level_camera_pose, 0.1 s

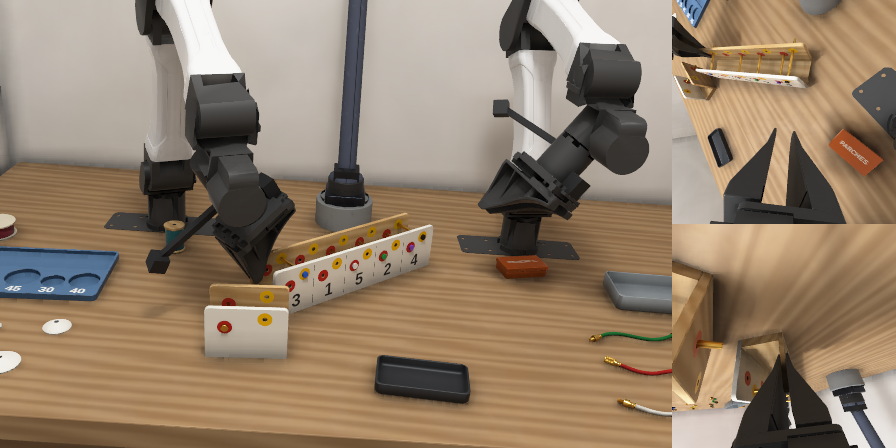R -84 468 861, 41 84 34, -63 -1 77, 6. L 249 379 957, -57 82 -5, 67 50 55, 20. Camera 509, 3 41 91, 100 -6 0
R479617465541584534437499577006 L562595489443582495567550555020

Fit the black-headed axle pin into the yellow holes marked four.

R479616466541584535438498578000
